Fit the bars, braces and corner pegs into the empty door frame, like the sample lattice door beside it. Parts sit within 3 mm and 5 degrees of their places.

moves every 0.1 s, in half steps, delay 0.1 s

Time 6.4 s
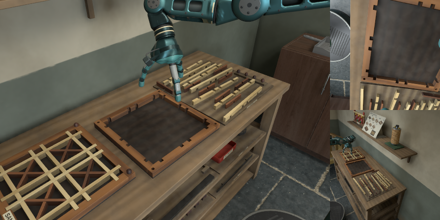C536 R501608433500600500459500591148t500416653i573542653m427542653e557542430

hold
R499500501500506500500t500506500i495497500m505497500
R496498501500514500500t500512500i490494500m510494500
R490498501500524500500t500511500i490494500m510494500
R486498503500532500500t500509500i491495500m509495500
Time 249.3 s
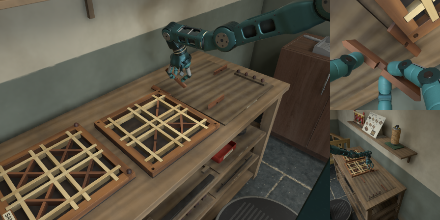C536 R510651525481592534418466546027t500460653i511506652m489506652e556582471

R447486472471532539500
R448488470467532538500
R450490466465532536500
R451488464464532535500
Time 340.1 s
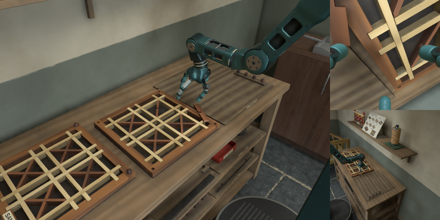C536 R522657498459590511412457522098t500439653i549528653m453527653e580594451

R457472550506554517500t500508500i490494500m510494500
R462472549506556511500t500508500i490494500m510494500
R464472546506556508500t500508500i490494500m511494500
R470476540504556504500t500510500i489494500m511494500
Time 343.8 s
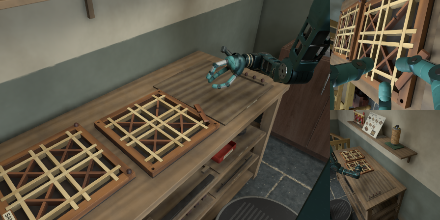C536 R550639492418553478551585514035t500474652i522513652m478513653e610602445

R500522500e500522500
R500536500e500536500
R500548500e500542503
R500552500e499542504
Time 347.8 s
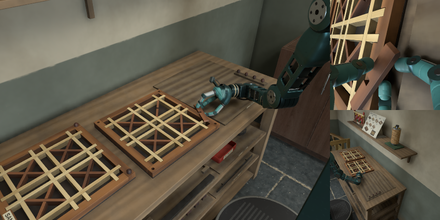C536 R541675489418553478551585514032t500474652i521512652m480512653e607629447

hold
Rt500510500i494496501m505497500
Rm506496501
Ri494496501m506496501
Rt500507500i494496501m506496501
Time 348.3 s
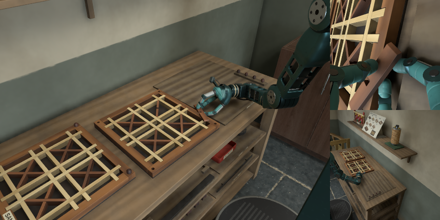C536 R541675489418553478551585514022t500481653i517510654m484510653e607629447

Rt500509498i494496500m506496500
Rt500512497i494496500m506496500
Rt500514495i493496499m507496499
Rt500516493i493496498m507496498
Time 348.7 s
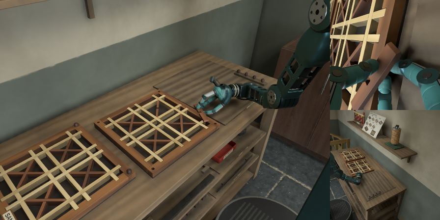C536 R541675489418553478551585514015t500482654i513508655m487507655e607629447

R499504499499500499500t500517491i494496498m506496498
Rt500517490m505497499
R500504500
hold
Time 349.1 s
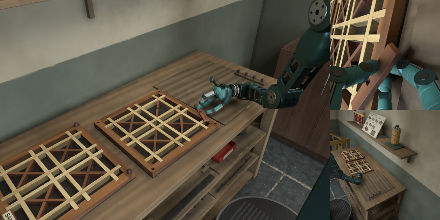C536 R541675489418552478551585514012t500483653i511507656m489506656e607629447

hold
R499502499
R499498499
R499496499
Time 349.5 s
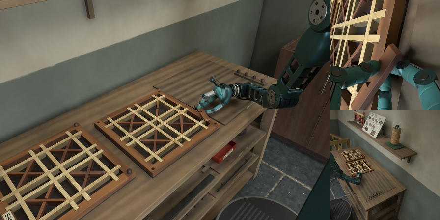C536 R541675489418553478551585514011t500484652i511507656m490506656e607629447

R499492499
R500488500
R500484500t500499501
R499474499t500498502
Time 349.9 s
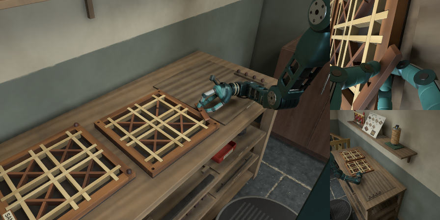C536 R541673489418553477551585514010t500485652i511506656m490506656e608629446

R500464500t500498502
R500452500t500501500i498498499
R500448500t500505498i499499500m503498499
R500464500t500508496i499498501m503497500
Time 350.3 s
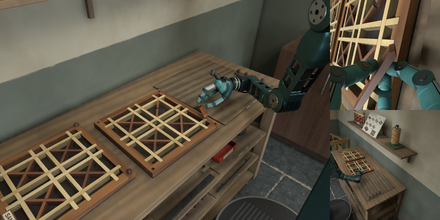C536 R541665489418553478552585514009t500481654i508505654m491505655e608630443

hold
R500498500
Rt500503498
Rt500502498i502501499m496502500
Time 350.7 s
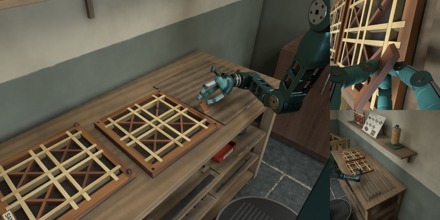C536 R541662489418553477551585514008t500482653i509505656m491505657e608630441

Rt500502497i504503500m494504501
Rt500503496m494503500
Rt500503497i502502500m498502500
Rt500502499i502501500m497502500
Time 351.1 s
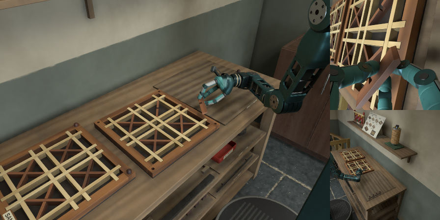C536 R541662489418553477551585514015t500483650i512507656m486508657e608630441

Rt500501502i502501499m497502500
hold
hold
hold
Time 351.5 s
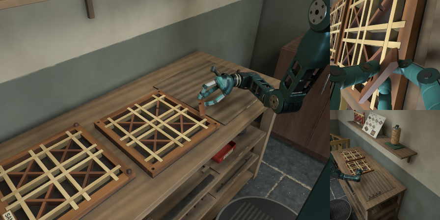C536 R541662489418553477551585514018t500484652i514508655m483510657e608630441

hold
R506490508500504492500
R512480520500510480500t500497501m499501500
R519480529498514468500t500496501m498501500
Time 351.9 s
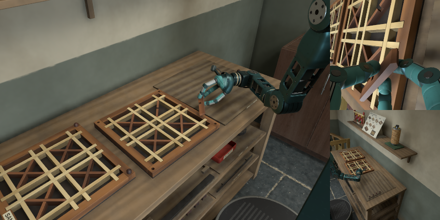C536 R542660490420556479555583512019t500484652i514508655m483510657e608630441

R523484536496518458500t500495501m497502500
R526488542493522452500t500499500
R528494543490524452500t500502500
R528500543488524455500t500503499
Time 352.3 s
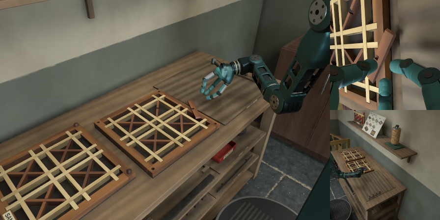C536 R547658498438578486578562501023t500480653i514508655m480511657e608630441

R526506545486522456500
R526510545483522457500
R526516545481522457500
R526522545478522457500
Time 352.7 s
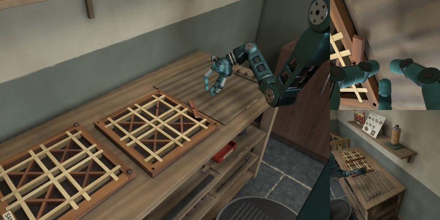C536 R554660508463592485592534481022t500482652i514508655m480512657e606628449

R525526543476520458500
R524528539478518465500
R519528532481516474500
R515526522485512481500
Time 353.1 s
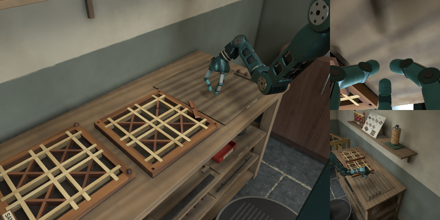C536 R559666516486595472594504465022t500482652i514508655m480512657e601623461

R510522515491508486500
hold
R501504501
R500500500
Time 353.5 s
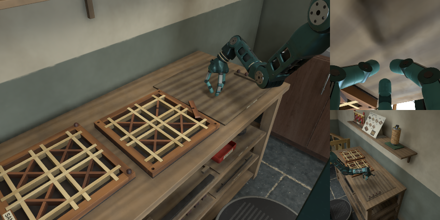C536 R561669518492594467592494460022t500482652i514508655m480512657e600619467

hold
R499498499i501500497m505497495
R494486492506496508500t500495500i505503497m501500495
R488472483516490518500t500493500i507504498m498501496
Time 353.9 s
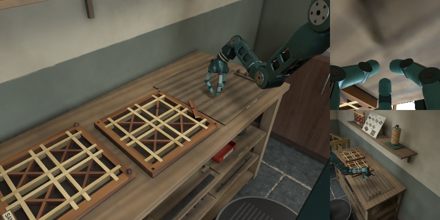C536 R561669518492594468592495461020t500482652i514508653m482510655e600620467

R482466472523486531500
R477468464528482540500
R474476461529480547500
R472484462527478550500
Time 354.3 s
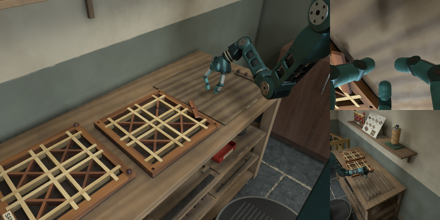C536 R557662513472594483593523472032t500476652i521512652m479512652e603625457

R472496462524478553500
R474504464521478553500
R474512464518480553500
R474518467515480553500
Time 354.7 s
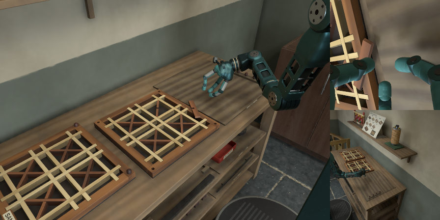C536 R550661505441580491581559493032t500476652i521512652m479512652e608630445

R475522471510482548500
R481526476507484539500
R485526483505488530500
R488524489503492520500
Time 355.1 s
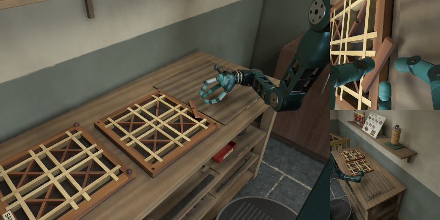C536 R545665499420558488558581507032t500476652i521512652m479512652e609630443

R493516493502496510500
hold
hold
hold
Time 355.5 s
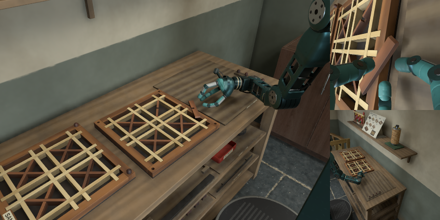C536 R544668498416553486552585509032t500476652i521512652m479512652e609629446

R500512500
R500526500
R496532499
R490530499
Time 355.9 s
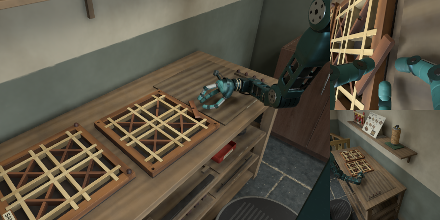C536 R543671498416553486552585509032t500476652i521512652m479512652e609629447

R483522498
R476512496
R472504495
R470502494
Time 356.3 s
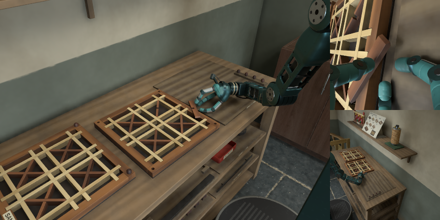C536 R539675497416553486552585509032t500476652i521512652m479512652e607628450

R473500496
R479500496
R489500497
hold
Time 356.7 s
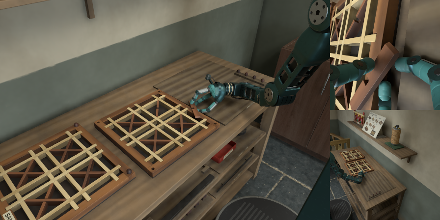C536 R534675496416553486552585509032t500476652i521512652m479512652e605628450

hold
Rt500507500i496498501m504498500
Rm504498501
Ri496498501
Rt500504500i496498501
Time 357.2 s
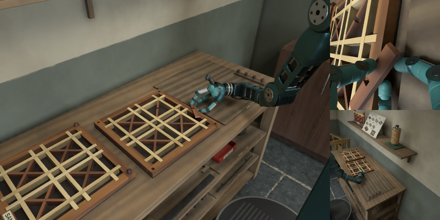C536 R534675496416553486552585509026t500480653i519511653m481511652e605628450

Rt500505499i496498500
Rt500506499i496498501
Rt500507498i496498501
Rt500508497i495497500
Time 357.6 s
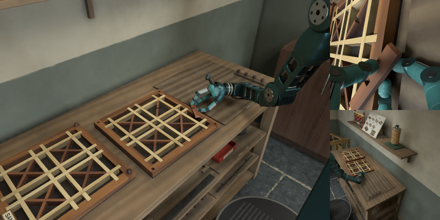C536 R534675496416553486552585509022t500481653i516509655m483510653e605628450

Rt500508496i494496498m501499500
Rt500508495m502499500
hold
hold
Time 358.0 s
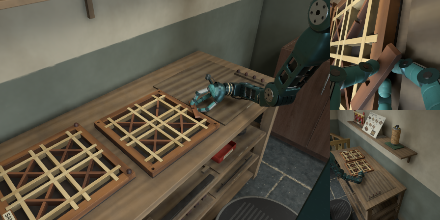C536 R534675496416553486552585509019t500483652i514508655m483510653e605628450

R500500500
R500496500
R500494500
R500492500t500498502
